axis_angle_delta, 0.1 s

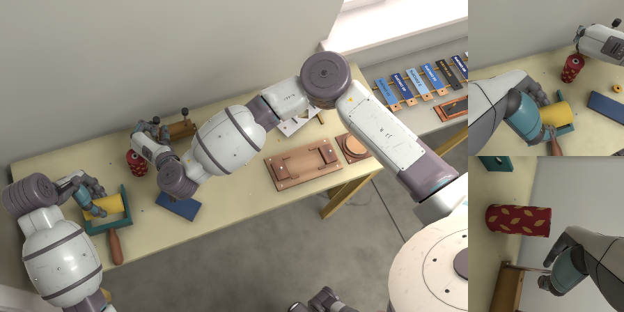R 833 44 105, 52 -70 -49, 83 54 12, 9, tips 21 37 153, 23 79 154, 8 55 93. L 748 305 95, -54 -22 -82, -82 36 44, 44, tips 22 -25 153, 30 -89 154, 6 -91 154. Base. Camera 312 326 1237, 24 -32 -91, -66 -74 8

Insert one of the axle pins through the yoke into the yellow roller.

right position: 0.0 0.0 0.0; gripper: 0.9; thumb: 0.0 0.1 0.0; index: 0.0 0.0 0.0; middle: 0.0 0.0 0.0
left position: 0.0 0.0 -0.1; gripper: 2.9; thumb: 0.1 -1.4 -0.3; index: 0.0 0.8 -0.2; middle: 0.0 0.7 -0.2
base: 0.0 0.0 0.0
